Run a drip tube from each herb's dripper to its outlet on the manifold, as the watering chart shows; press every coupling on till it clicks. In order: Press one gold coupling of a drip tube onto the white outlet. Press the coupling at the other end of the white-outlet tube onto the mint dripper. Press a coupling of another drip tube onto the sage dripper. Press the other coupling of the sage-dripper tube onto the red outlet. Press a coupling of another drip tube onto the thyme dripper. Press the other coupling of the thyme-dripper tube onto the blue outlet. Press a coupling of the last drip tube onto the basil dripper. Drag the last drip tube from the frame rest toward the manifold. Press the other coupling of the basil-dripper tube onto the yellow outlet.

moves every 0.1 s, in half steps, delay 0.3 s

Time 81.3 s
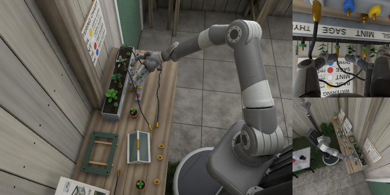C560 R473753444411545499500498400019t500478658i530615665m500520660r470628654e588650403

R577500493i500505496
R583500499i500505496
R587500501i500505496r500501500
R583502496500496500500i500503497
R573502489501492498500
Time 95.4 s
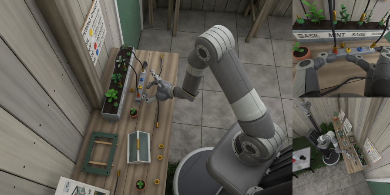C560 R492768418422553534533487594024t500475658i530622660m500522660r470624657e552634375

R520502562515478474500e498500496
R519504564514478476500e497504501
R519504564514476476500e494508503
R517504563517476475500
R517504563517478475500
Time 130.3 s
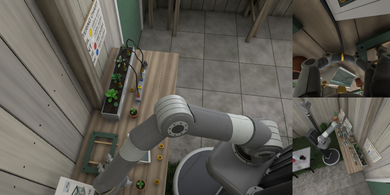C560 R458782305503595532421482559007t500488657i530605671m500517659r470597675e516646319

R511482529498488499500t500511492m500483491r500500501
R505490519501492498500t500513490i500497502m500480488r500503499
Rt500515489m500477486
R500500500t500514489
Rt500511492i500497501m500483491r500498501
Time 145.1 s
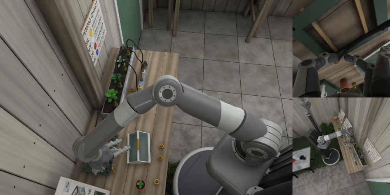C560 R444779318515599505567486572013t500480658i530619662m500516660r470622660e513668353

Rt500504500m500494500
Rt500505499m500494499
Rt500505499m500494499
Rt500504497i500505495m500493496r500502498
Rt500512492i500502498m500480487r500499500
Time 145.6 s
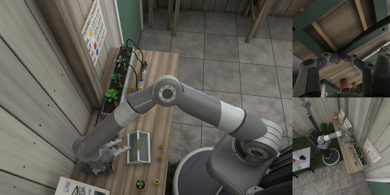C560 R444779318515599505567486572004t500483659i530619662m500510661r470622660e513668353

Rt500520487i500499501m500470477r500496503
Rt500521486i500495504m500468475r500493505
Ri500494504m500470476r500494504
Ri500494504r500496503
Ri500494504m500471477
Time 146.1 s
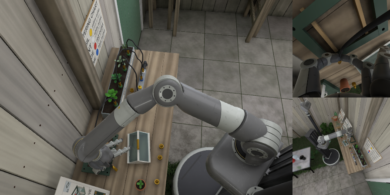C560 R444779318515599505567486572000t500486657i530616664m500506659r470613666e513668353

Ri500492505r500501499
hold
R500498500i500495503
R503490499i500496502
R507480499
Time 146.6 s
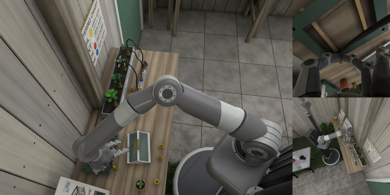C560 R444779318515599505567486572000t500487657i530605672m500506659r470605672e513668353

R514462499500498500500t500519487i500497501
R522444498500496500500i500497501r500505497
R528434500500496500500i500496502
R532434500500496500500i500496502
R533446503499494497500i500496502
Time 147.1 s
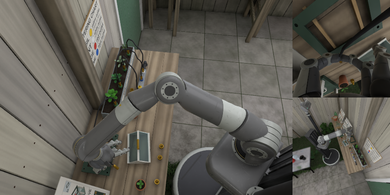C560 R446773317515599506567486573000t500487657i530600674m500506659r470603673e515664354

R528460504499492497500
R516480504
hold
hold
hold
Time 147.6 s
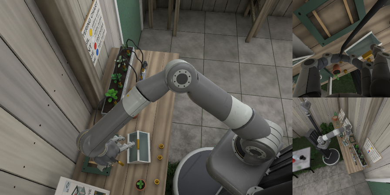C560 R454758318514599506563486577000t500487657i530595676m500506659r470608670e523650357

hold
R517492503500496500500
R535486508501492498500
R556478518500490500500e539468529
R572478527500488500500e553460540
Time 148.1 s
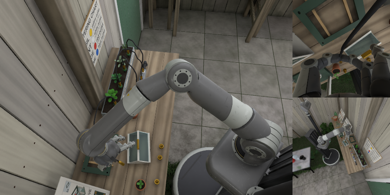C560 R455758318515599506561486578000t500487657i530595676m500506659r470608670e524649358

R585480541500486500500
R589482553499484497500
R588488564499482497500
R585496573499484497500
R579500579499484497500e580480550
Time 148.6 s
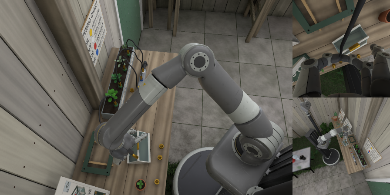C560 R475753327513599509551486585000t500487657i530595676m500506659r470608670e539638367

R573500583501484498500e580486550
R568504587501484498500
R561508590499484497500
R555510593499482497500
R549512597501482498500e573512541
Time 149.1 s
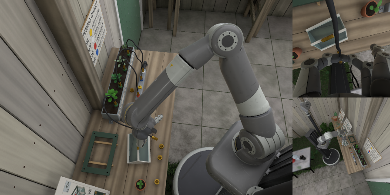C560 R494752346512599511539486591000t500487657i530595676m500506659r470608670e557632378

R545516599501484498500e569520541
R539520601500484500500e565524539
R532524601500484500500e559528538
R528526601503484499500e552536539
R522530602503484499500
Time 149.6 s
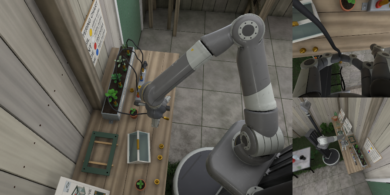C560 R509756375511599512521486597000t500487657i530595676m500506659r470608670e582636392

R515534603500484500500
R508534603500484500500
R499536603502484501500
R490536595502484501500e514558531
R483534587502486501500e502560529
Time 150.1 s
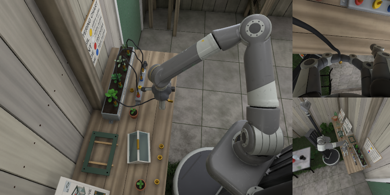C560 R515765404509599513505487599000t500487657i530595676m500506659r470608670e594648402

R481534574503488499500e494552522
R480532560503490499500
R480526544502492501500
R484520532503494502500
R492514518503496502500
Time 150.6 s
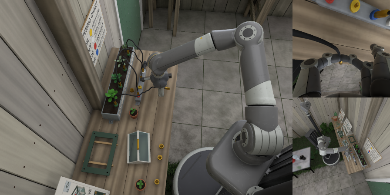C560 R511775426508599514492487599000t500487657i530595676m500506659r470608670e594663409

R494508506m500471478
R497504501t500512492i500507496m500481486r500504497
Rt500499497i500520488m500500496r500510493
Rt500490500i500521488m500515501
Rt500489501i500516490m500518502r500516487
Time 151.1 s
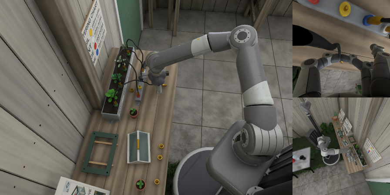C560 R509778431506599515489485598000t500486657i530596676m500506659r470608670e593667410

Rt500489502i500513490m500516502r500512490
R500500500t500495501i500506495m500507501
Rm500501500r500503497
Ri500504497
hold
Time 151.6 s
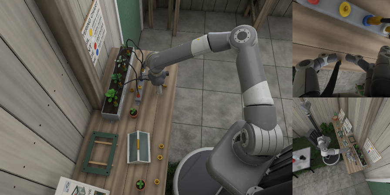C560 R509778431506599516489485598027t500475658i530621660m500524660r470624658e593667410

hold
Rm500499500
hold
R502500501499500502500
R508500502497498505500
R519500504494494510500
R529500505489490515500
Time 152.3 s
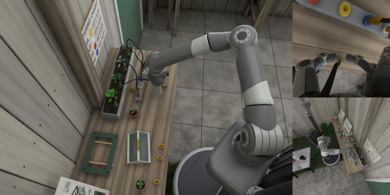C560 R509778431506599515489485598025t500475658i530623658m500523660r470625657e593667410

R537500507487488518500
R541502509487488523500
R539502508486488524500e606550496
R537500507488488521500e592552492
R530500508490490517500
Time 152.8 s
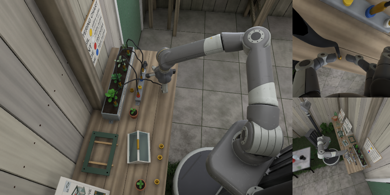C560 R516779433490599506482492598025t500475658i530623658m500522660r470625657e613673411

R519500504493494512500
R512502502495496509500
hold
hold
hold
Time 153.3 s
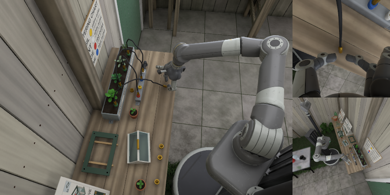C560 R523779434476597497474496597025t500475658i530623658m500522660r470625657e630683409

hold
R492506498501496489500
R484514496505492482500
R478520494505492482500
R482518495505494487500
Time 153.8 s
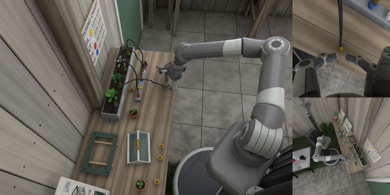C560 R523779434478597497473497596025t500475658i530623658m500522660r470625657e628682409

R486514497
R490512497
R495506497
hold
hold
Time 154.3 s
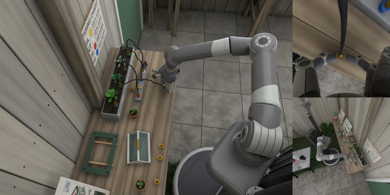C560 R518784433487599499468497595025t500475658i530623658m500522660r470625657e617681412

Rt500504500m500496500
Rt500505500m500495500
Rm500495500
Rt500504500m500495500
Rt500503500m500495500
Rt500503500m500495500
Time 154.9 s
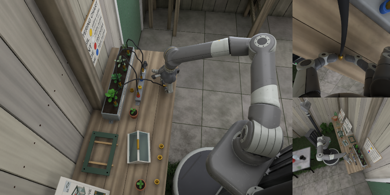C560 R518784433487599499468496595017t500478658i530623658m500518660r470625657e617681412

Rt500501500m500499500
Rt500506496i500499500m500489493r500497503
Rt500513491i500496503m500477484r500493506
Rt500519487i500493506m500470477r500493506
Rt500518489i500493505m500472480r500492506
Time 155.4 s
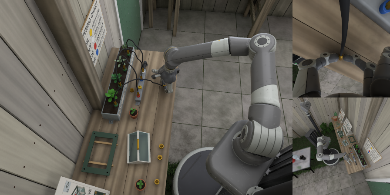C560 R518784433487599499468496595010t500481658i530623659m500514660r470625657e617681412

Rt500518490i500495504m500470480r500492506
Ri500495503r500492506
Rt500518489i500493504r500492505
Ri500495503m500470479r500492505
Ri500493504r500492505
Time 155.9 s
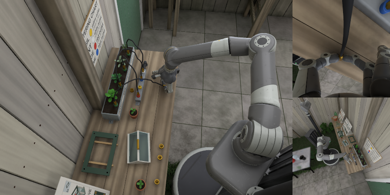C560 R518784433487599499468496595007t500483657i530612667m500513659r470614666e617681412

R502494501i500493504r500492505
R502486501
R503478499500506500500i500495502
R501470498502514504500
R498466495505522507500i500497501
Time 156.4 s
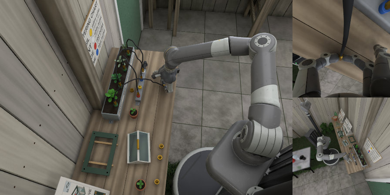C560 R518782433487599500468496595007t500482657i530601674m500512660r470601674e618680412

R494466490507528508500i500496502m500470478r500499500e513466489
R489466487508532509500e509464489
R486468485507534511500
R483472481507534516500i500499500r500497501
R480476479506532517500
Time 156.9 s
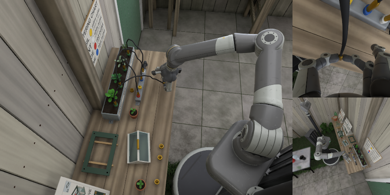C560 R517774431482598508491490599007t500482657i530595676m500512660r470599675e621671409

R476480477504528521500
R474482476504526525500r500498501e514490492
R472486480505520528500e525506496
R471488481504514530500e532524500
R469490485502508533500
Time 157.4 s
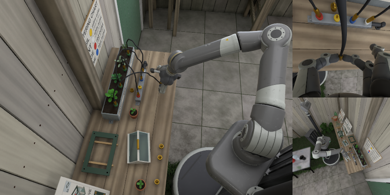C560 R511767426469593521522486597007t500482657i530594676m500512660r470596676e622663406

R469492489502504538500
R468494496502500538500
R464494503501498535500
R460494510502496533500e541600500
R456496516503494531500e528602500
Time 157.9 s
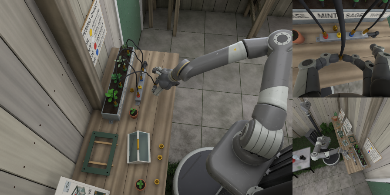C560 R502764423444579525533493594007t500483657i530594676m500512660r470595676e633676406

R453500522501496526500e505584503
R451502525501496519500
R451502521500498512500
R456502516e465528512
R467502509
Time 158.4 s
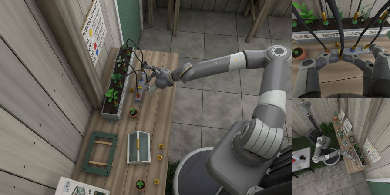C560 R489763427425562523530500595007t500483657i530594676m500512660r470595676e636696408

R479502504
R490500501
hold
hold
R500500500
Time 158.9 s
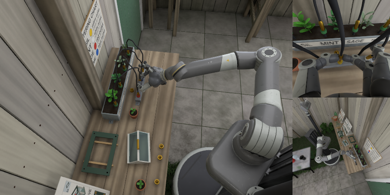C560 R481763429424561523530501595007t500483657i530594676m500512660r470595676e630699410

R500502500
R497514501501502503500
R493526501499504506500
R496528500t500520488m500469478
R500524500
R500518500
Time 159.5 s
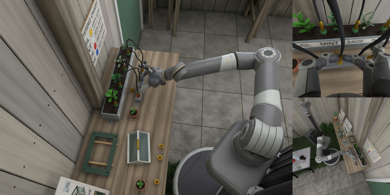C560 R480765429423559524531501595007t500483657i530594676m500512660r470595676e630705410

R500514500
R500512500e499522497
R500514500e499522497
R498514499
R498514499
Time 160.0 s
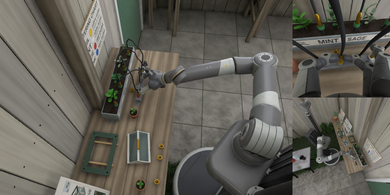C560 R480770429422558524531502595007t500483657i530594676m500513660r470595676e630709409

R498516499
R497518501
R497524501
R497528501
R497532501501500498500
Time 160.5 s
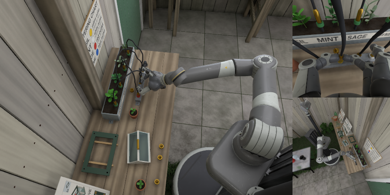C560 R481772429423558525532502595007t500483657i530594676m500513660r470598675e631711409

R496536500
hold
hold
hold
R496536500
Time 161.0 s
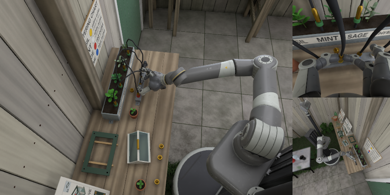C560 R481773429422558523532506595007t500483657i530594676m500513660r470598675e630711409

R496540500
R496542500
R496544500
hold
hold
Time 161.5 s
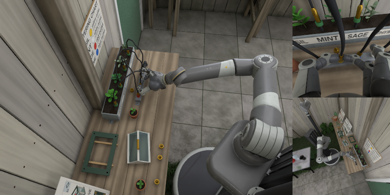C560 R481773429422558522532506595007t500483657i530594676m500513660r470598675e630710409

R496524500e498534495
R496508500508500493500e494518499
R497504498508496482500e475474511
R495502497508492470500
R497504498505486466500
R497504498503482467500t500520487m500468476e431396512
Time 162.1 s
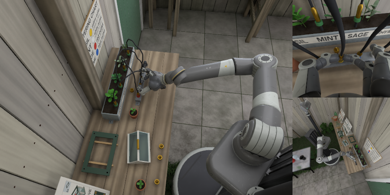C560 R481773429424561522531505595007t500483657i530594676m500513660r470597675e628706410

R498504499503486479500
R498504499
R498504499504494498500
hold
hold
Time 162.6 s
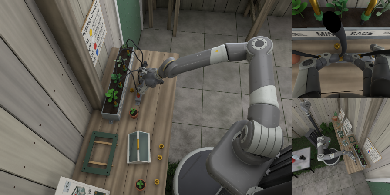C560 R481773429439577515523499597007t500483657i530594676m500513660r470598675e616685413

R498510499
R498514499
R500520500
R500526500
R500532500
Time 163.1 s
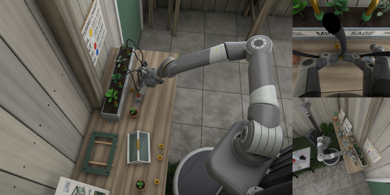C560 R481773429439578515523499597007t500483657i530594676m500513660r470598675e615685413

R500536500
R500536500
hold
hold
hold
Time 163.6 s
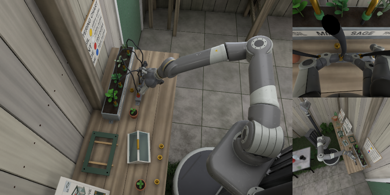C560 R481773429438577515523499597007t500483657i530594676m500513660r470598675e615685413

R497536501501492498500
R497540501500490500500
R495540502500488500500
R494542503500486500500
R491540504497486501500
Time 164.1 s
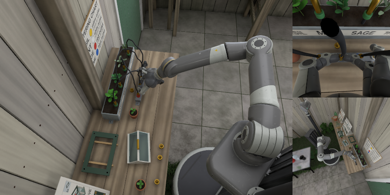C560 R481774429438577514521499598007t500484657i530594676m500513660r470600674e615685413

R492536502
hold
R492536502
hold
hold
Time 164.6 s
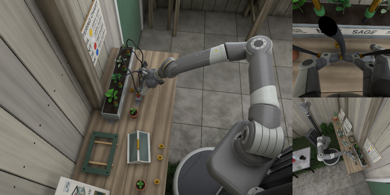C560 R481775429438578513520499598007t500483657i530594676m500513660r470603672e615685413

R496518502500494500500t500511495m500482490r500496502e506520501
R501504503502500501500t500501500m500499500r500499500
R502502501t500499500m500501500r500501499
Rt500497499m500503500
hold
R497502501
R498500499500500500500m500501500
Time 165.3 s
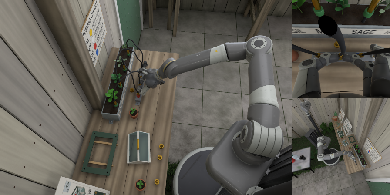C560 R481775429438577514521498598009t500482657i530594676m500514660r470602672e616686413

R498500499t500499500r500500501
hold
Rt500498501
R505498498
R514496496r500501499
